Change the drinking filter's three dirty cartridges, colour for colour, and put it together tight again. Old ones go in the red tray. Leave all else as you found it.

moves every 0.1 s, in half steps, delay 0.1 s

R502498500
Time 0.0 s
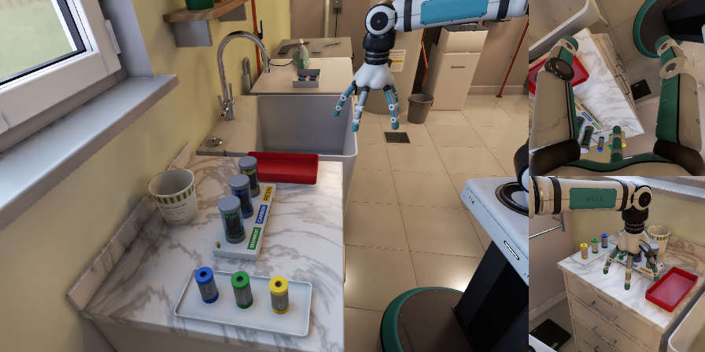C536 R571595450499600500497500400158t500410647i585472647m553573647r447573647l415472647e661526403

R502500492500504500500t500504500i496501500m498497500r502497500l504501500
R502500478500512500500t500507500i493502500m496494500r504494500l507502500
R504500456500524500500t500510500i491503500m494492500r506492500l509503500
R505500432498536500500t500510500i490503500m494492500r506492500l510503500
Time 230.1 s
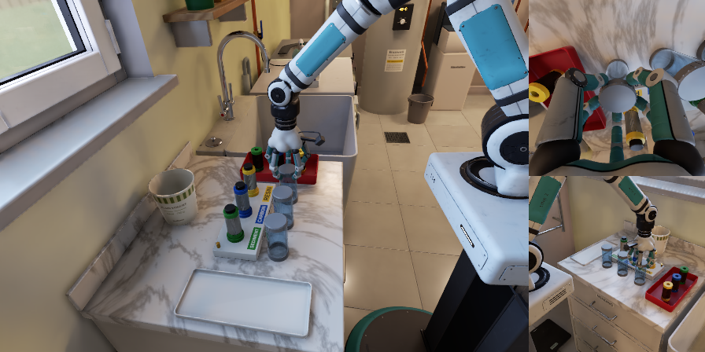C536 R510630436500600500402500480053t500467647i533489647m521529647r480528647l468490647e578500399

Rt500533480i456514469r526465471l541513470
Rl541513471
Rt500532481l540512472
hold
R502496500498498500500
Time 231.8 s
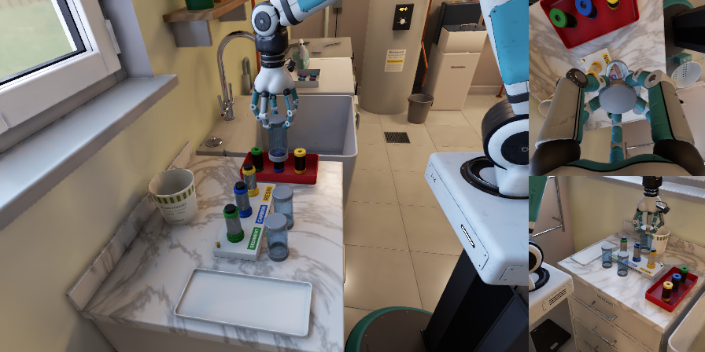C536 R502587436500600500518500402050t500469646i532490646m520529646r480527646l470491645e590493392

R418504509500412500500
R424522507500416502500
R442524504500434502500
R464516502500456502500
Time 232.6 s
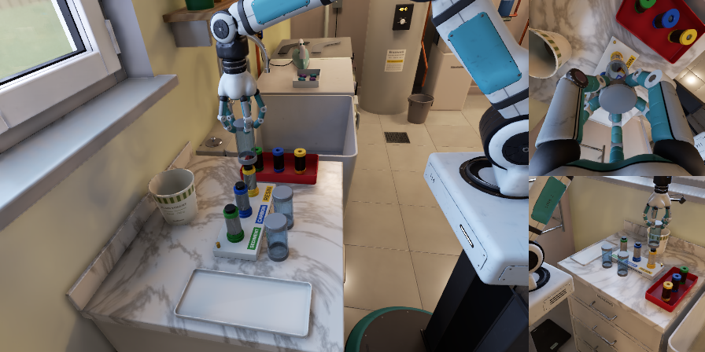C536 R480590438500600500583500445050t500469646i532490646m520529646r480527646l470491645e571504398

hold
R502514500
R502534500
R502558500
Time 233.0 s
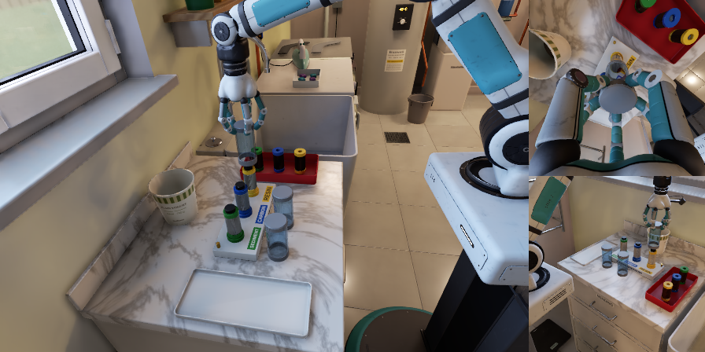C536 R480593438500600500583500444050t500469646i532490646m520529646r480527646l470491645e571505398

R502574500
R504580500t500531482r527466472l540513473
R504578500
R504564500
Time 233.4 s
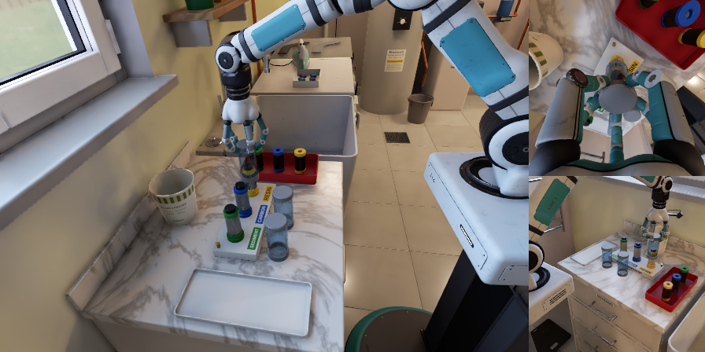C536 R480609438500600500583500444050t500469646i532490646m520529646r481527646l470491645e567508400

R502548500
R502532500
R504522498500502500500
R502510500500510500500
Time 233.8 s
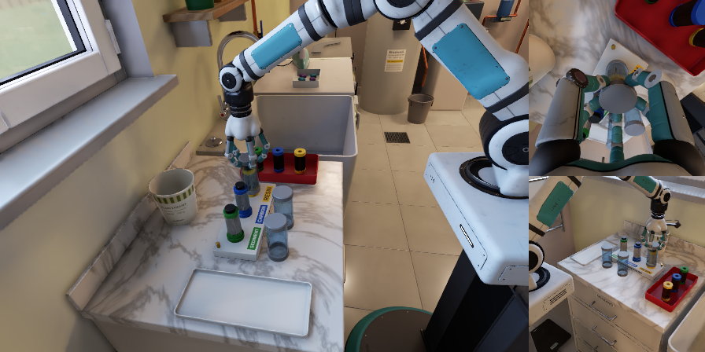C536 R480620438500600500583500444050t500469646i532490646m520529646r481527646l470491645e564511401

R506504500500522500500i458516470m476461470
R506504500500544500500
R506506500500566500500
R506506500500586500500m475462469
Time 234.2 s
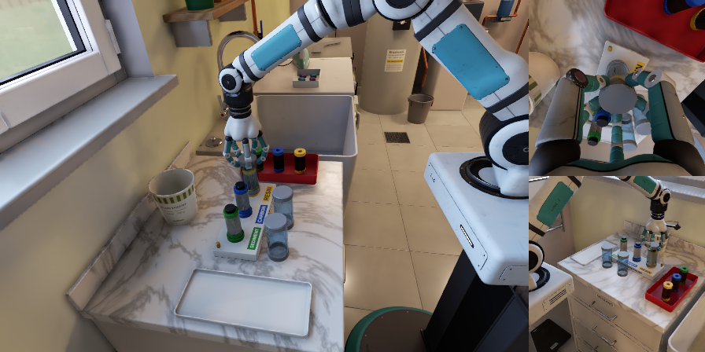C536 R480620438500600500567500426050t500469646i532490646m521528646r481527646l470491646e564511402

R506504500500598500500
R506504498500604500500
R506504498500606500500
R504504498498606500500
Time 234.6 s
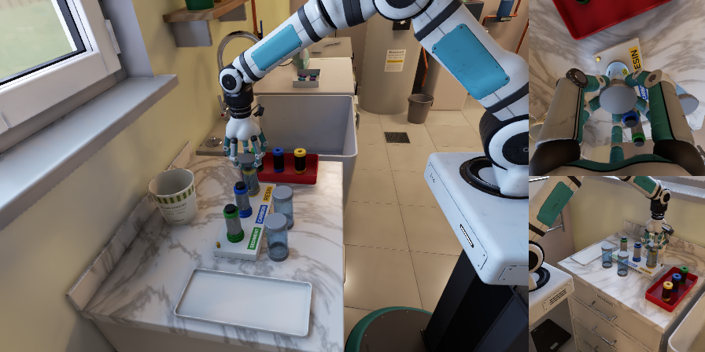C536 R480620439500600500489500401050t500469646i532490646m521528646r481527646l470491646e564511401

R504504498498606500500
R504504498500606500500
R504504498500606500500
R502504498500604500500
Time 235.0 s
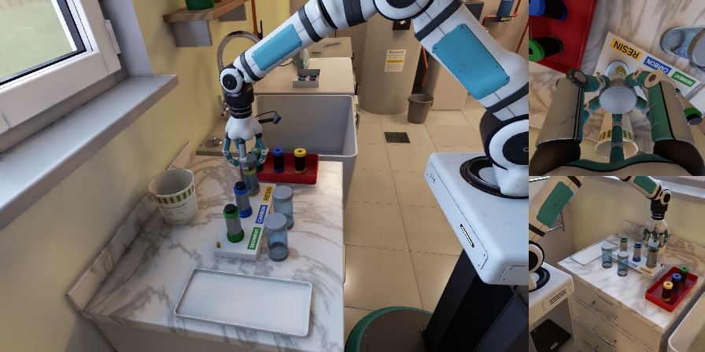C536 R480620439500600500428500431050t500469646i532490646m521528646r481527646l470491646e564511402

R502504498500604500500
R502504498500606500500
R502504498500606500500
R500504498500606500500
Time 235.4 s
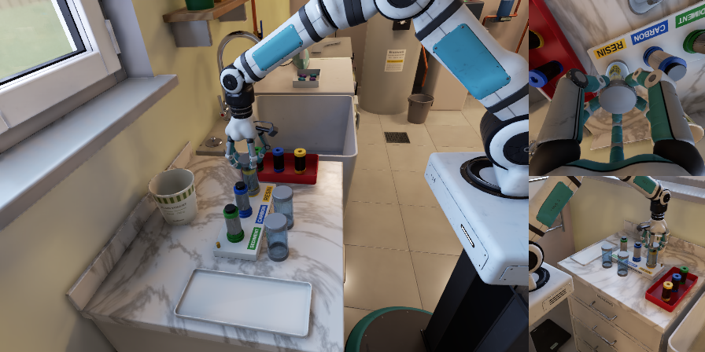C536 R481620439500600500401500513050t500469646i532490646m521528646r481527646l470491646e564511402

R500504498500606500500
R500504500500606500500i458517469m474462469l540512473
R500504500500606500500
R500504500500606500500
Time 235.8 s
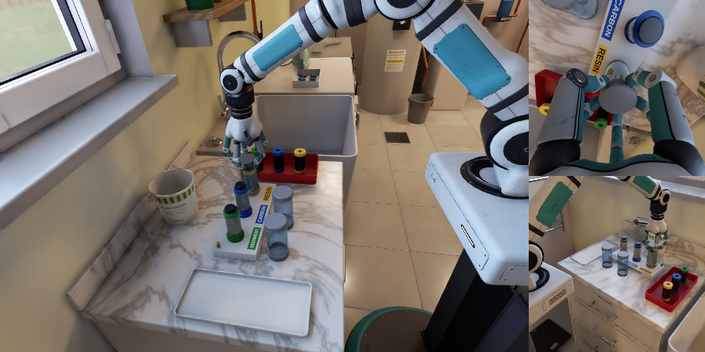C536 R480620438500600500440500580050t500469646i532490646m520528646r481527646l470491646e564511402

R500504500500606500500
R500504502500604500500
R500504502500604500500
R502504502500606500500
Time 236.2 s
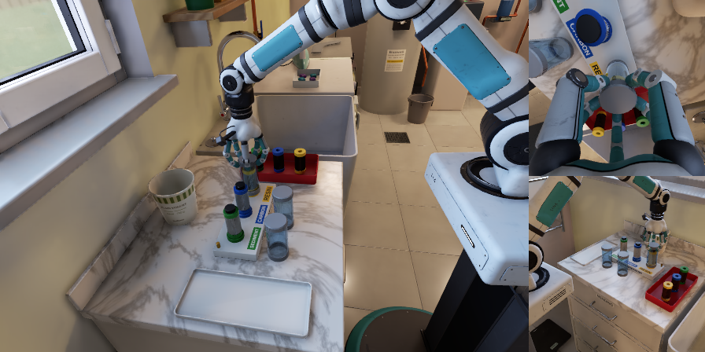C536 R480620438500600500505500600050t500469646i532490646m520528646r480527646l470491646e563512401

R502504502500606500500
R502504502498606500500
R502504502498606500500
R504504502500606500500
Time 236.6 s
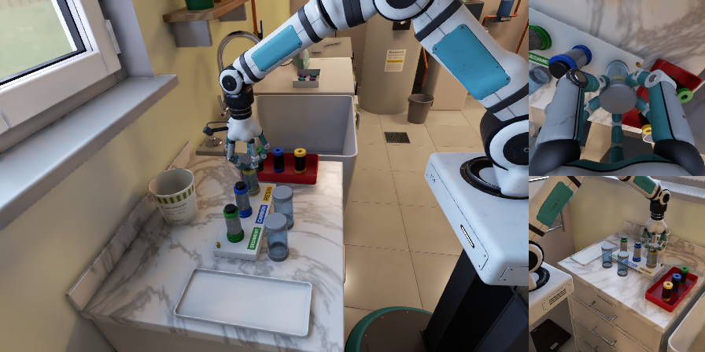C536 R480620438500600500575500566050t500469646i532491646m520528646r480527646l470491646e563512401

R504504502500606500500
R504504502500606500500
R504504502500598500500
R506504502498560500500
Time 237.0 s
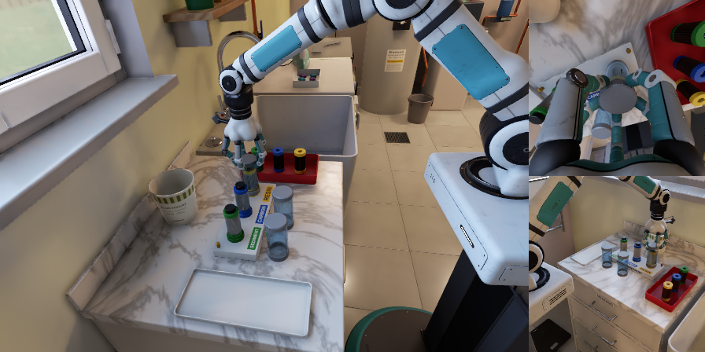C536 R480621438500600500599500485050t500469646i532491646m520528646r480527646l470491646e563512401

R506502502498522500500
hold
hold
R502498500
hold
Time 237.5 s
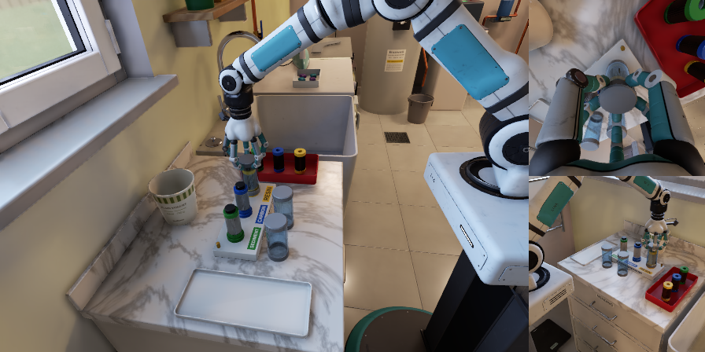C536 R480621438500600500597500476050t500469646i532491646m520528646r480527646l470491646e563512402

hold
hold
R504500502500498500500t500527486i462515475m477466475r524469477l535511479
R506502502500496500500t500512495i482507492m489484492r511486493l516505493
R506504500500496500500t500499500i500500501m500499500r501500500l501500500
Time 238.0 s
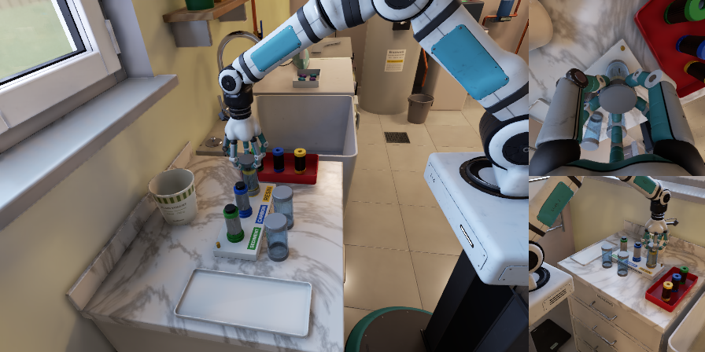C536 R480620438500600500597500476050t500469646i532491646m520529646r480527646l470491646e563512402

Ri501500500m501500500r500501500l500501500
R506504500500498500500m501500500l500501500
R504504500500494500500t500500499m501500500r500501500l500501500
R504504500500482500500t500499500i501500500m501501500r500502500l499500500
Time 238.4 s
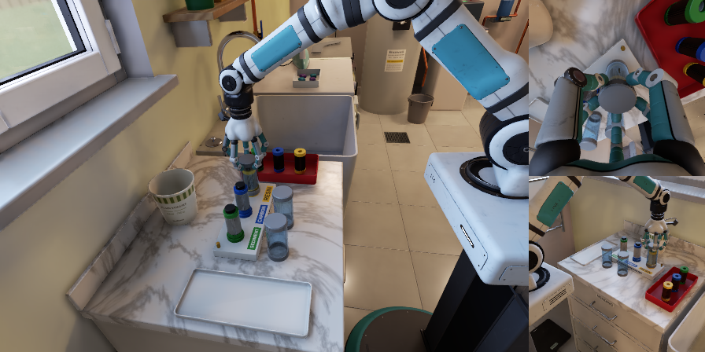C536 R480621438500600500598500479055t500466646i534490647m521530647r478528646l468489646e563512401

R504502500500462500500t500494500i505498500m504504500r497505500l494499500
R504500500498434500500t500493500i506497500m504504500r497506500l493498500
R504498500500410500500t500494500m502502500r498504500
R504498500500400500500t500498500i502499500r500501500l498499500
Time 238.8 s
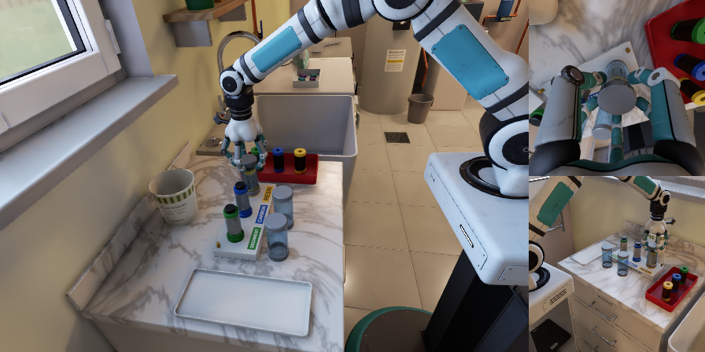C536 R480621438500600500600500508064t500461646i537489647m524533647r476532646l463488646e563512402

R502496500500398500500
R502496500500400500500i499500500
R502498500500400500500
R502498500500398500500
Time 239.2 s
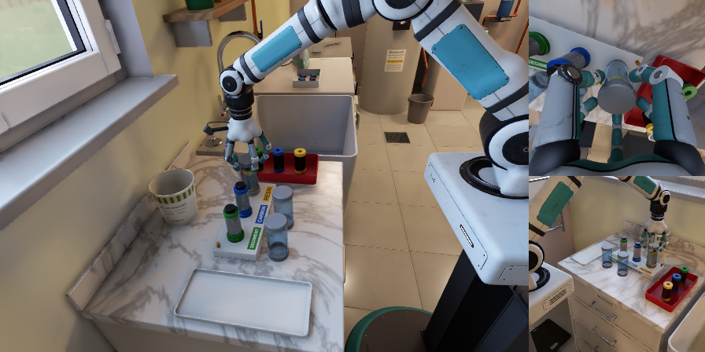C536 R480621438500600500566500575066t500459646i540488647m524533647r476534646l461487646e563512402

R502498500500398500500
R502498500500398500500
R502498500498398500500
R502498500498400500500
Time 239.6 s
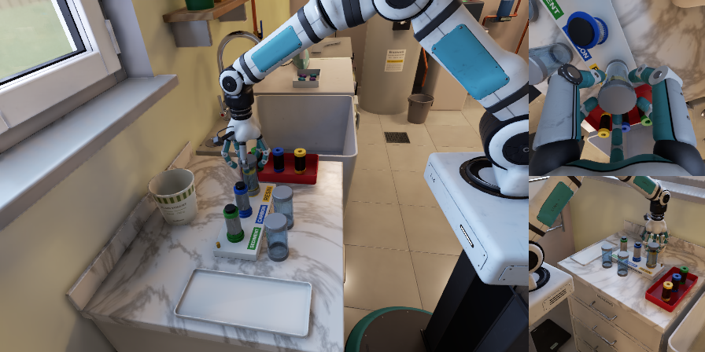C536 R480621438500600500494500600066t500459646i539488647m524533647r476533646l461487646e563512401

R502498502500400500500
R502498500500398502500
R502498500500398502500
R504496500500400500500
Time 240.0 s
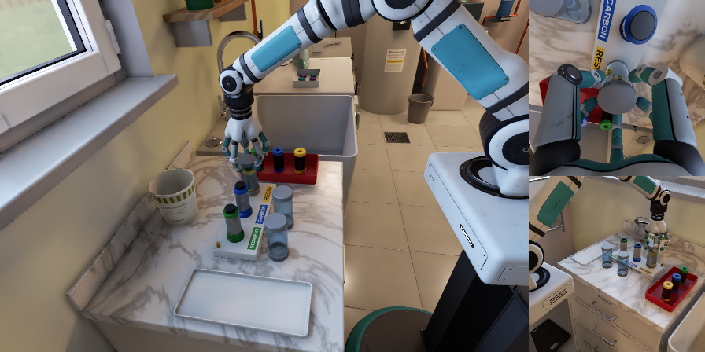C536 R480621438500600500420500560066t500459646i539488647m524533647r476533646l461487646e564512402

R504496500500400500500
R502498500500398500500
R502498500500398500500
R502498500500398500500
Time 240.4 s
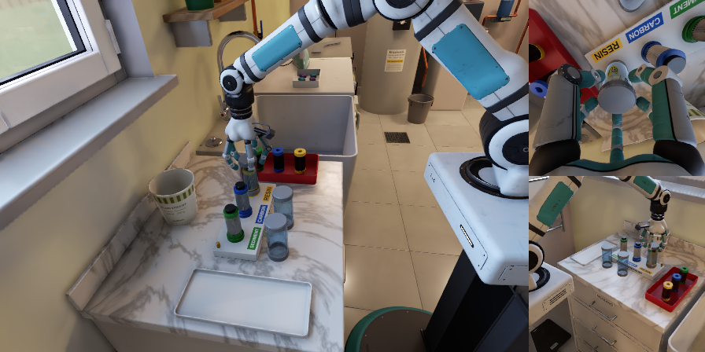C536 R480621438500600500401500486066t500459646i539488647m524533647r476533646l461487646e563512402

R502498500500398500500
R502498500500400500500
R502498500500400502500
R502498500500398502500
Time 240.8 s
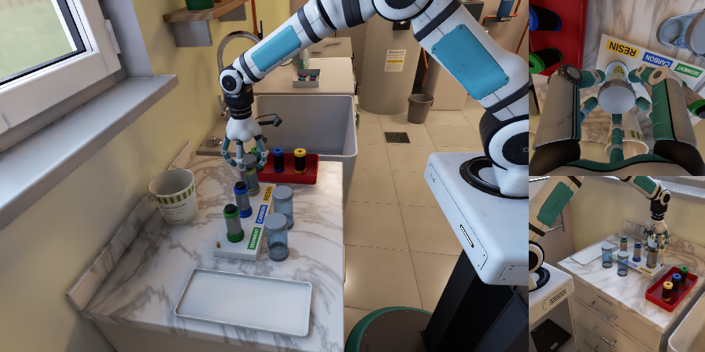C536 R480621438500600500431500427066t500459646i539488647m524533647r476533646l461487646e563512402

R504496500500398500500
R502496500500398500500
R502498500500398500500
R502498500500400502500
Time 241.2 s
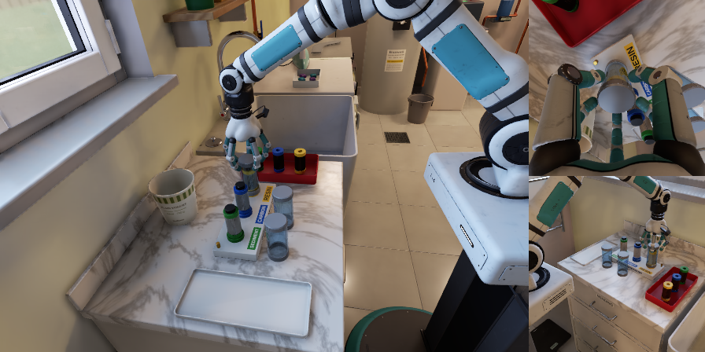C536 R480620438500600500502500400066t500459646i539488647m524533647r476533646l461487646e564512402

R502498500500400502500
R504498500500400500500
R504498500500426500500
R502498500500466500500
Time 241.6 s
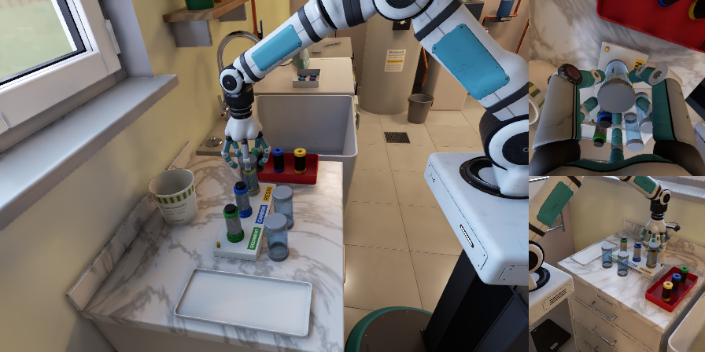C536 R480620438500600500576499435066t500459646i539488647m524533647r476533646l461487646e564511402

hold
hold
R502498500500504502500t500501500i498501500m499498500r500499500l502501500
R502498500500506502500t500504500i495502500m497496500r502497500l504501500
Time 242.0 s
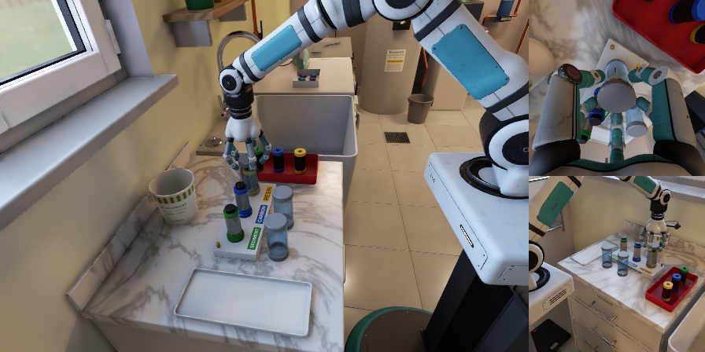C536 R480620438501600500581499441066t500459646i539488647m524533647r476533646l461487646e563512402

R502498500500506500500m497496500l504501500
R502498500500510500500t500504500i495501500m497496500r502497500l504501500
R502498500500530500500t500504500i495501500m497496500r502497500l504502500
R504498500500554500500t500504500i499500500m497496500r502497500l504502500
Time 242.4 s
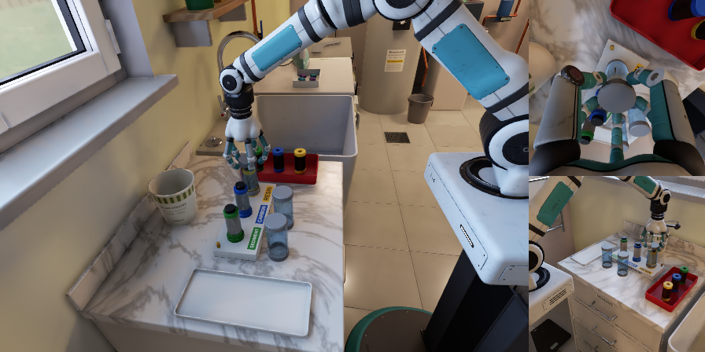C536 R480620438500600500578500437058t500463646i535489647m522529647r478531646l465488646e564511402

R504498500500578500500t500502500m499500500r502497500l505501500
R502498500500596500500t500499500r502497501l500499500
R502500500500602500500t500512495i481507492m489485492r509487494l517505493
R504500500500604500500t500525488i465512481m479471481r519474483l533510482
